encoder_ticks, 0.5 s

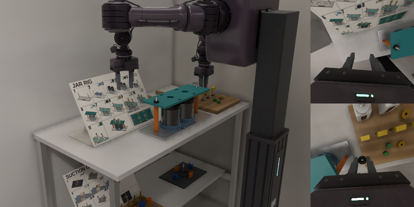R joints 90 64 -120 108 -61 -9 -38, 398 -312 111, 1 0 -100, -17 -98 0, 25. L joints 96 62 -100 114 -84 0 -58, 423 268 244, 0 -1 -100, -34 -94 0, 46. Torso joints 867. Base. Camera -578 1242 653, 61 -72 -33, -76 -65 0
3074,2780,678,3280,1359,1941,1610,25,3136,2754,910,3350,1094,2051,1390,46,867,0,0,2048

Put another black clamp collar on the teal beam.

3150,2734,786,3458,1188,1984,1847,12,3137,2754,908,3348,1095,2051,1389,46,866,0,0,2048
